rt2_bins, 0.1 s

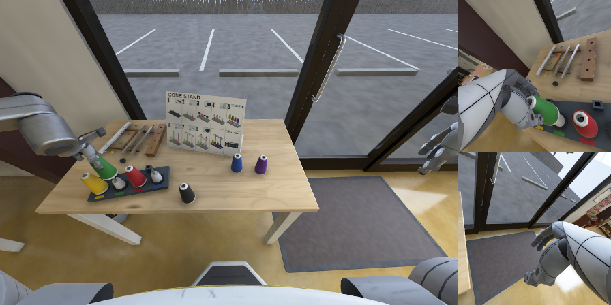R 364 -498 343, -1 0 -100, 64 -77 0, 60, tips 12 12 134, 26 89 136, 7 89 135, -11 43 71. L 493 481 194, 0 1 -100, -68 -73 0, 35, tips 14 -24 134, 26 -76 135, 7 -76 136, -11 -46 60. Base. Camera 132 -1 639, 67 -1 -74, -2 -100 0

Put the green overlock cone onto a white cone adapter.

0 128 128 128 128 128 128 106 128 128 128 128 128 128 128 128 128 128 128 128 128 128 126 128 128 128 204 128 128 128 128 128 128 128 128 128 128 128 128 128 128 128
